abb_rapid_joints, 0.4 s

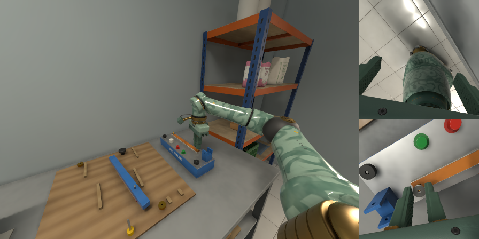R joints 125 76 -95 91 -130 125 87, 515 -490 99, 0 0 -100, 90 -43 0, 19. L joints 61 97 -33 144 142 -115 118, 330 350 63, -7 -1 -100, 49 -87 -3, 110. Torso joints 150. Base. Head -46 20. Camera 223 -67 420, 65 -67 -35, -72 -70 0
T_ROB_R: MoveAbsJ [125.3,76.0,-95.5,91.3,-129.6,125.0,87.3], vmax, fine, tool0;
T_ROB_R: g_MoveTo 18.9;
T_ROB_L: MoveAbsJ [60.9,96.6,-32.8,144.0,142.4,-115.3,118.2], vmax, fine, tool0;
T_ROB_L: g_MoveTo 110.0;
Set_torso [150.1];
Set_base [0.0,0.0,0.0];
Set_head [-45.8,20.3];

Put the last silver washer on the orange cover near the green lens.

T_ROB_R: MoveAbsJ [123.8,76.5,-95.3,91.7,-128.9,123.0,88.3], vmax, fine, tool0;
T_ROB_R: g_MoveTo 13.1;
Set_base [0.0,0.1,0.0];
